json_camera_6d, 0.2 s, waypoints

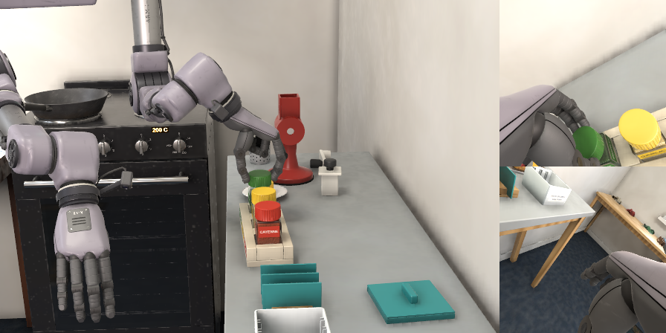R -232 195 1051, 2 95 30, 28 28 -92, 96, tips 15 -12 123, 26 105 124, 5 106 125, -16 106 122, -40 102 103. L 20 16 1317, 2 95 30, -95 11 -29, 38, tips 15 -19 124, 23 -72 125, 5 -73 125, -12 -43 56, -28 -40 51. Base. Camera 1352, -2 -95 -30
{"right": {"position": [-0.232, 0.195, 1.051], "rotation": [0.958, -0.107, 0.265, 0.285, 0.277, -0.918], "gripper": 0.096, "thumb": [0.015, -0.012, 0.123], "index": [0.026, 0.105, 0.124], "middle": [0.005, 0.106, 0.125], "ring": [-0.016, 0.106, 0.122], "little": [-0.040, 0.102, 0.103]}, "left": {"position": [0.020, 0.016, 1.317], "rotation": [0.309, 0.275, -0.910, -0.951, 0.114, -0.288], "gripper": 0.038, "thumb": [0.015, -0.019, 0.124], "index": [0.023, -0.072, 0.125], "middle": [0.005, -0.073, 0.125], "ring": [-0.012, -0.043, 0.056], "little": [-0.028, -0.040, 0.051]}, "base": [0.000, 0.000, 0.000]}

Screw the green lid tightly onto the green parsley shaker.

{"right": {"position": [-0.232, 0.195, 1.051], "rotation": [0.958, -0.107, 0.265, 0.285, 0.277, -0.918], "gripper": 0.096, "thumb": [0.015, -0.012, 0.123], "index": [0.026, 0.105, 0.124], "middle": [0.005, 0.106, 0.125], "ring": [-0.016, 0.106, 0.122], "little": [-0.040, 0.102, 0.103]}, "left": {"position": [0.020, 0.012, 1.316], "rotation": [0.309, 0.275, -0.911, -0.951, 0.113, -0.288], "gripper": 0.023, "thumb": [0.016, -0.030, 0.122], "index": [0.023, -0.067, 0.124], "middle": [0.005, -0.068, 0.124], "ring": [-0.012, -0.043, 0.056], "little": [-0.027, -0.039, 0.051]}, "base": [0.000, 0.000, 0.000]}
